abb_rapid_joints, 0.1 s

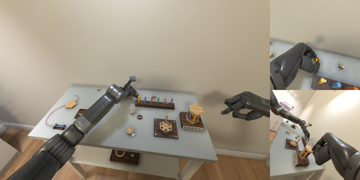R joints 33 60 -10 96 125 -63 -61, 501 -279 157, 27 56 -79, 33 72 62, 0, tips 21 44 80, 17 46 124, 6 44 74, -9 33 67, -22 38 60. L joints 56 18 -42 75 21 -53 81, 715 91 22, 33 -58 -74, -87 -49 0, 13, tips 16 -27 123, 16 -65 124, 6 -44 73, -10 -40 65, -21 -40 59. Torso joints 193. Base. Head 8 31. Camera 157 11 526, 76 12 -64, 14 -99 -2
T_ROB_R: MoveAbsJ [32.9,60.2,-10.5,96.3,125.1,-62.5,-60.6], vmax, fine, tool0;
T_ROB_R: g_MoveTo 0.0;
T_ROB_R: Set_thumb [21.1,44.1,80.2];
T_ROB_R: Set_index [17.4,46.5,124.1];
T_ROB_R: Set_middle [6.0,43.7,74.1];
T_ROB_R: Set_ring [-9.2,33.1,67.2];
T_ROB_R: Set_little [-22.3,38.4,59.8];
T_ROB_L: MoveAbsJ [56.1,18.4,-41.8,74.6,21.3,-52.9,81.3], vmax, fine, tool0;
T_ROB_L: g_MoveTo 12.6;
T_ROB_L: Set_thumb [16.1,-26.9,123.2];
T_ROB_L: Set_index [16.1,-65.4,124.2];
T_ROB_L: Set_middle [6.1,-43.7,73.1];
T_ROB_L: Set_ring [-9.8,-40.3,65.5];
T_ROB_L: Set_little [-21.2,-39.6,58.9];
Set_torso [193.2];
Set_base [0.0,0.0,0.0];
Set_head [7.9,31.5];

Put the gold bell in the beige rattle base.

T_ROB_R: Set_thumb [21.2,44.1,80.7];
T_ROB_R: Set_index [17.7,46.6,124.5];
T_ROB_R: Set_middle [6.0,43.7,74.8];
T_ROB_R: Set_ring [-9.8,32.7,67.0];
T_ROB_R: Set_little [-22.3,38.4,59.7];
T_ROB_L: MoveAbsJ [55.8,18.2,-42.1,73.9,21.0,-52.0,81.4], vmax, fine, tool0;
T_ROB_L: g_MoveTo 23.8;
T_ROB_L: Set_thumb [14.5,-20.3,124.5];
T_ROB_L: Set_index [14.7,-74.0,125.2];
T_ROB_L: Set_middle [6.0,-43.9,74.4];
T_ROB_L: Set_ring [-9.8,-40.4,66.3];
T_ROB_L: Set_little [-20.9,-39.7,59.6];
Set_base [-0.1,0.0,0.0];
